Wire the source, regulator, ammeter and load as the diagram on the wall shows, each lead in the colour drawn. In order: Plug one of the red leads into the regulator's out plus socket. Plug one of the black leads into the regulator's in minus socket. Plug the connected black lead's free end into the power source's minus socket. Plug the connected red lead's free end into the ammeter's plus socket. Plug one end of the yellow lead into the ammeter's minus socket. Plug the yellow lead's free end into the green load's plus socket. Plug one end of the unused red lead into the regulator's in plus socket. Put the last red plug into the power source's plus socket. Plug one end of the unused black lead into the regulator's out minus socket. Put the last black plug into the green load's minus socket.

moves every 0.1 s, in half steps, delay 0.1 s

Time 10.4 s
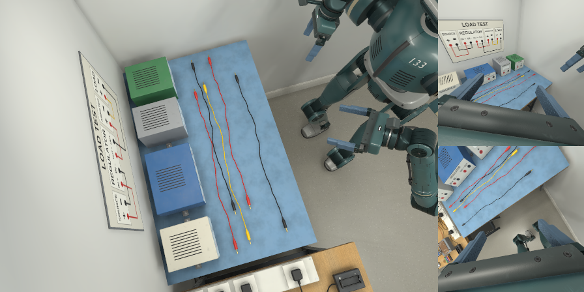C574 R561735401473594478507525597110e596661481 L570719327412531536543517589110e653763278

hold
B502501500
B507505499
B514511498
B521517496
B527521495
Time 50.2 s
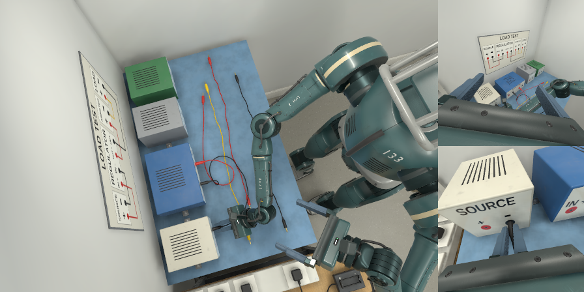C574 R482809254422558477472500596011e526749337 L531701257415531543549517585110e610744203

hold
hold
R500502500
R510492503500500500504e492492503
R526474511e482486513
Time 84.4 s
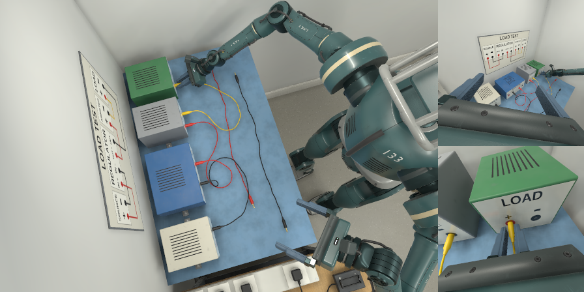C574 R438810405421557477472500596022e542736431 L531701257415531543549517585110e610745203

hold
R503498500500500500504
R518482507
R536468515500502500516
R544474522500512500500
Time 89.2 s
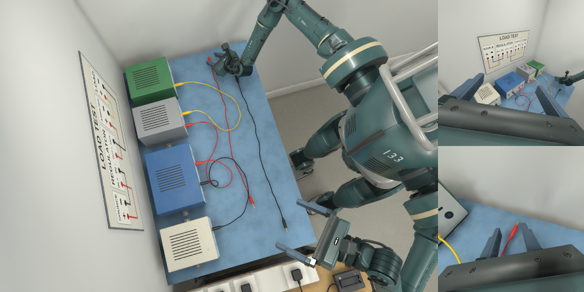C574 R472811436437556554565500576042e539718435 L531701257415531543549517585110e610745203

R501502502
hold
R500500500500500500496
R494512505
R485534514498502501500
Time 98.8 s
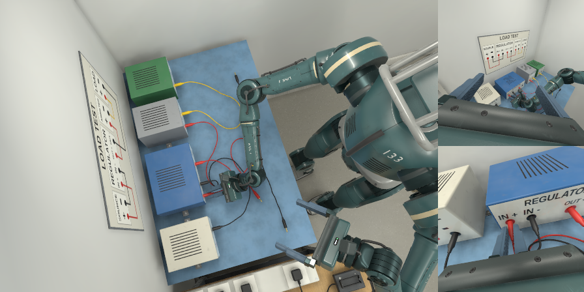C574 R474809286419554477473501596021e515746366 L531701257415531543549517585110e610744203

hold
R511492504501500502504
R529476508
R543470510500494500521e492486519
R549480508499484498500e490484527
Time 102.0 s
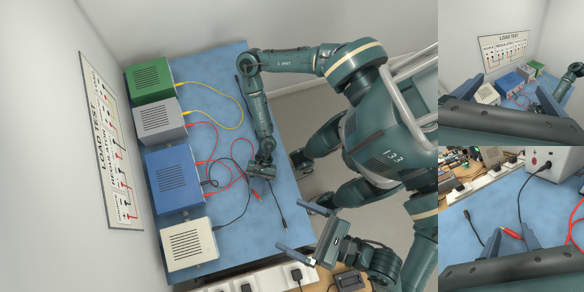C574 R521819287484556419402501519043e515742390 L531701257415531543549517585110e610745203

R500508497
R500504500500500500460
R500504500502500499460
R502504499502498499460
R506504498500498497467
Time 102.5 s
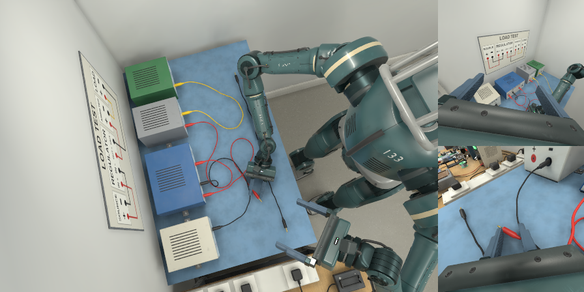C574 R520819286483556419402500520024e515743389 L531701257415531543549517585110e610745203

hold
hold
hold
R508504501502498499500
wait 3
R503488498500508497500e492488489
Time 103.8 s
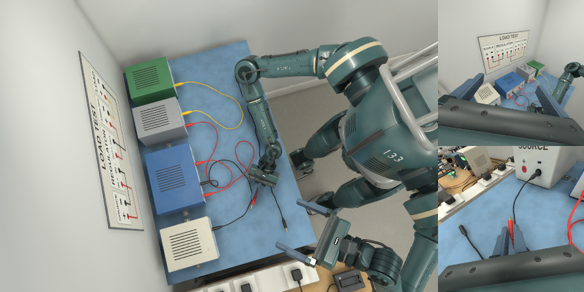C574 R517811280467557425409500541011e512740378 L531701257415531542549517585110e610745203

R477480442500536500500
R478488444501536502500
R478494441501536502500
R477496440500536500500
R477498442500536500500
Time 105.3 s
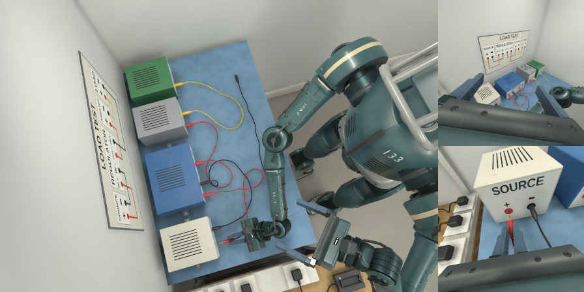C574 R494809243421557477472500596011e535750326 L531701257415531542549517585110e610745203

R499500498
hold
hold
hold
R494500499498498507500
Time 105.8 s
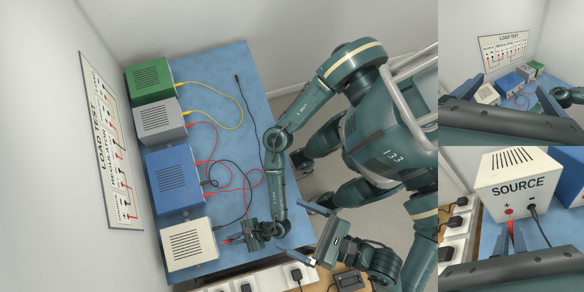C574 R494809243421557477472500596011e535750326 L531701257415531543549517585110e610745203

R489498496497496510500
R489500496498496507500
R488500497
R485500496
R484498495
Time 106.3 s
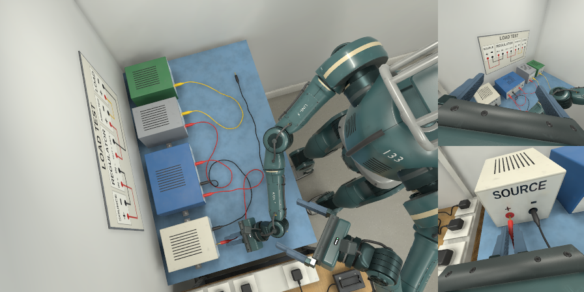C574 R491809242419553474470500595011e536751325 L531701257415531543549517585110e610745203

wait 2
R493498498
hold
R490498497
R484498495
R475498494500500500500
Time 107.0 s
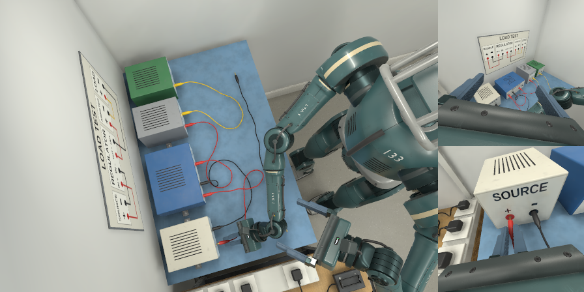C574 R490809242419553475470500595011e536750325 L531701257415531542549517585110e610745203

R471498492
R468498491
R467498492
hold
hold
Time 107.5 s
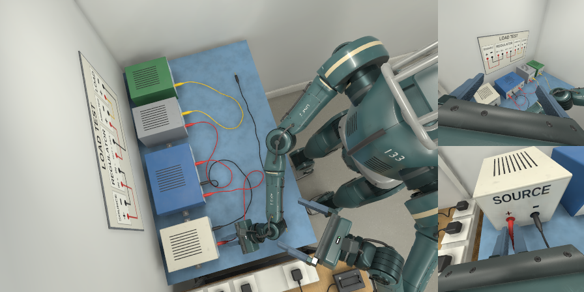C574 R489809241420555476471500596011e537750323 L531701257415530542549518585110e610745203

hold
R480500497
R490500500
R493500500
hold
hold
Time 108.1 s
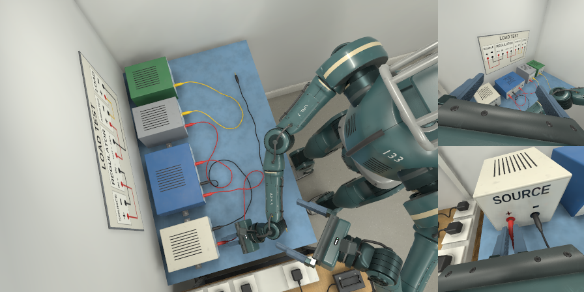C574 R489809241420554475470500596011e536750324 L531701257415531543549517585110e610745202

hold
R492500499500496503500
R489498498500494503500e489490508
R479498496500494500500
R472498493
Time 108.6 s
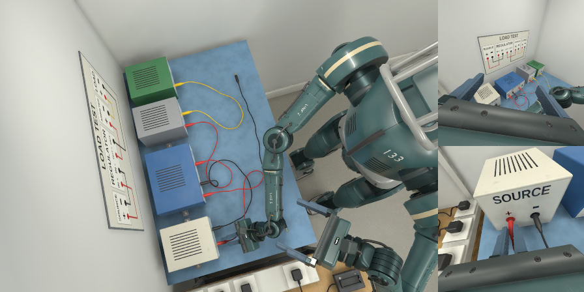C574 R489809241421555473468500595011e535749325 L531701257415531543549518585110e610744203

R470496493500498500500
hold
hold
R472498496498496507500
R474498495497498510500
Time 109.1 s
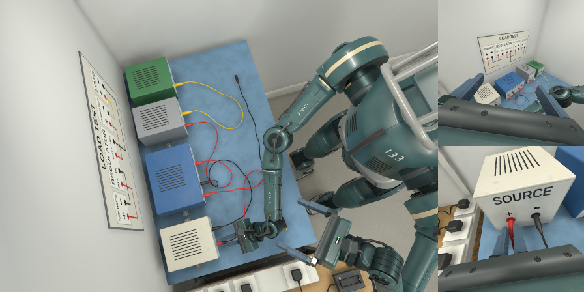C574 R488809241422556473467500594011e534748325 L531701257415530542549518585110e610745203

R474498495496500511500
R472498493498502507500
R475498494500502503500
R485498496
R494500502498496504500
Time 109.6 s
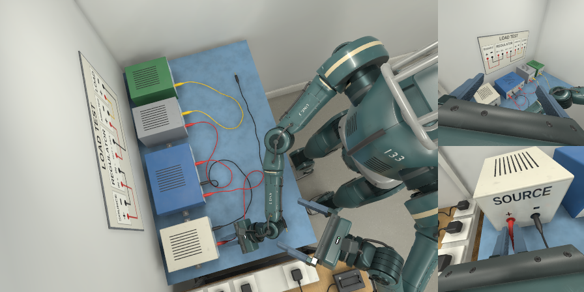C574 R488809241421555474469500595011e535749324 L531701257415531542549518585110e610745203

R496500501
hold
hold
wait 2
R492500499500498503500
R482498496
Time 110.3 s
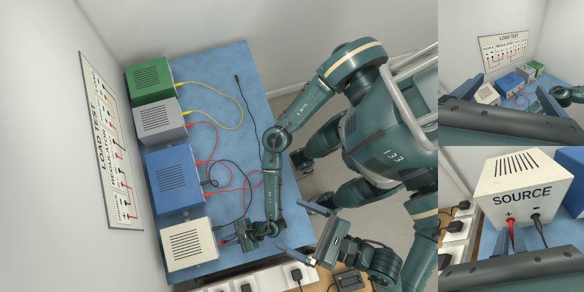C574 R488809241421554473467500595011e534749325 L531701257415531543549517585110e610745203

R472498493
R472498493500498500500
R472498493
R474498495
hold
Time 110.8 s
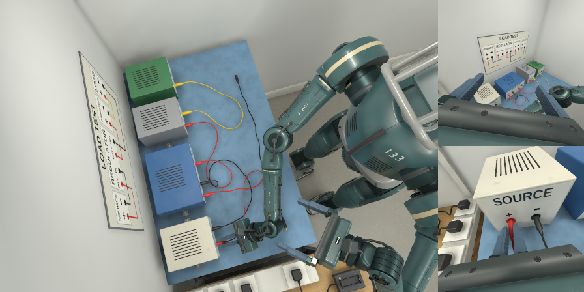C574 R488809241422556473467500594011e534749325 L531701257415531542549518585110e610745203

R476498495496498508500
R476500495497500510500
hold
R479498496500502503500
R489498498498500501500
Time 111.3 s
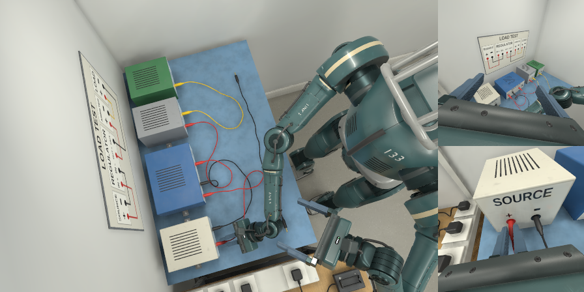C574 R487809241420554473468500595011e535749324 L531701257415531542549518585110e610745203

R500500503498496504500
R502500503
hold
R503500500
hold
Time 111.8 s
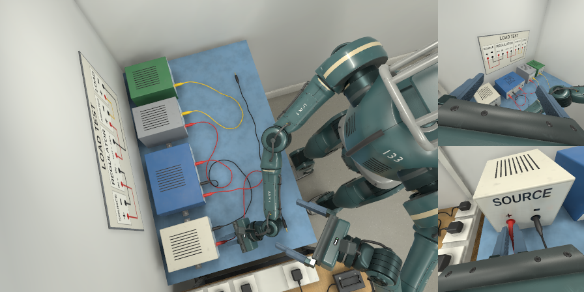C574 R487809241420553472466500594011e534749326 L531701257415531543549517585110e610745203

R503500500500502500500
R501500502500506500500
R497500500500510500500
R489500498
R480500497
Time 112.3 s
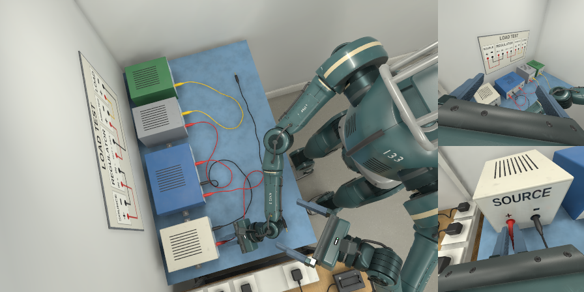C574 R487809241419553475471500596011e537749323 L531701257415531542549517585110e610744203

R478500497
hold
hold
R480500497
R490500500
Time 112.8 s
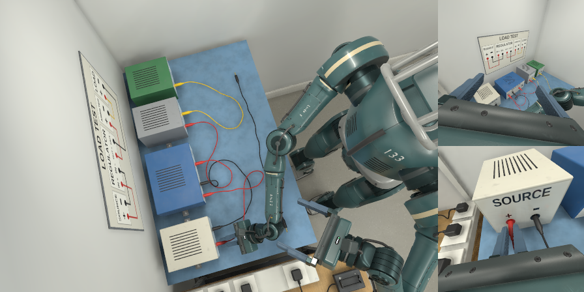C574 R487809241419554476471500596011e537749323 L531701257415531542549518585110e610745203

R502500503
R505500504
hold
hold
hold
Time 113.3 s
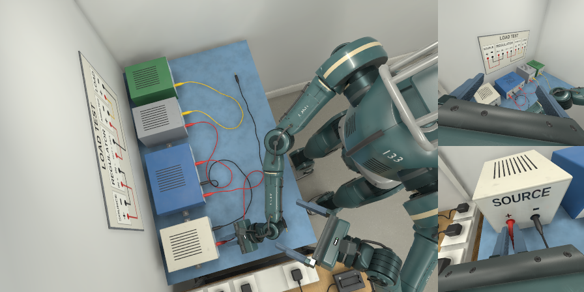C574 R487809241419553475471500596011e536749324 L530701257415531543549517585110e610745203

R504500502500502500511
hold
hold
hold
R504498502502500499504
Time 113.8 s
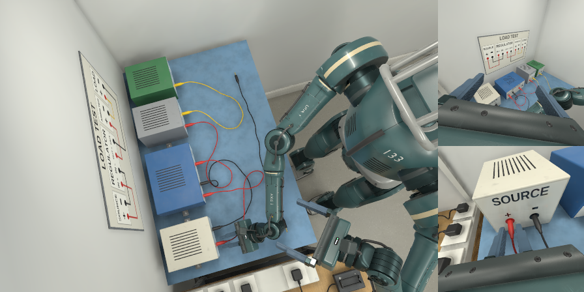C574 R488809241419553476471500596022e536750324 L531701257415531543549517585110e610745203

R519482506
R536468511500498500516
R552474516500490500500
R560486520500480500500e461496544
R564496522500470497500
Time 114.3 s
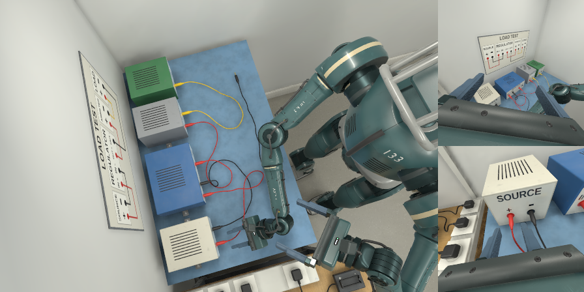C574 R499804245421553469463500593042e529749331 L531701257415531543549517585110e610745203

R565504524500466497500
R568508524502464499500
R571510525503462498500
R572510523502462496500
R574510525500464497500
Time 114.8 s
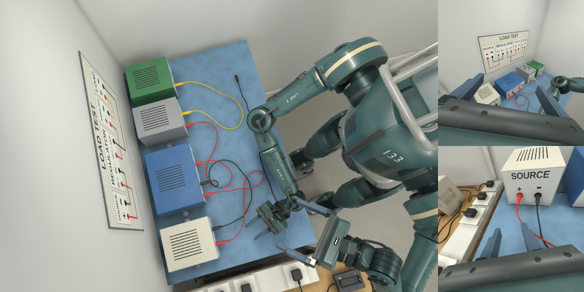C574 R518805252437555445434499575042e521748345 L531701257415531543549517585110e610745203

R574510525502464499500
R572510526502464499500
R572510526500464497500
R573510528500464497500e488490521
R569508526502466499500e489488516
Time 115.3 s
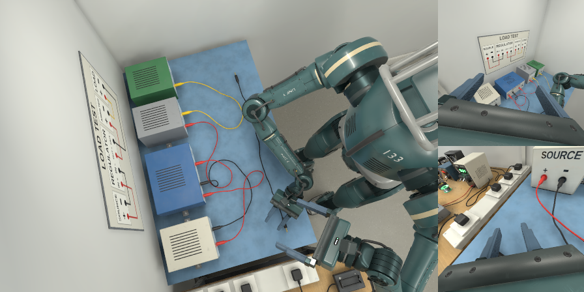C574 R539808259460556428412500548042e517747353 L531701257415531543549517585110e610745203

R562508523503470498500
R545506516500478497500
R524502509500486500500
R511502504
R503500500
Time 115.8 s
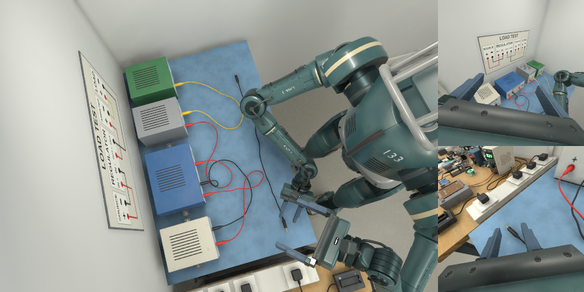C574 R549809264474557422405500532042e516746356 L531701257415531543549517585110e610745203

hold
hold
hold
R494522489500500497496
R492544479
R492548479500500500500
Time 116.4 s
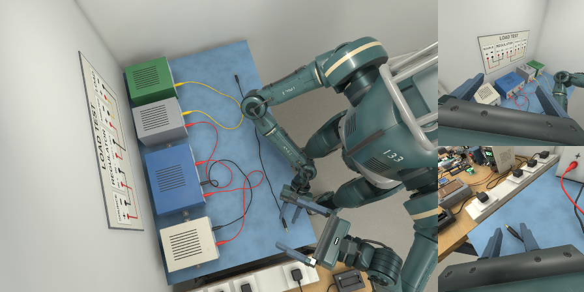C574 R548814261474558423405501532038e518748354 L531701257415531542549517585110e610745203

R495540486
R498524494
R499510498
hold
hold
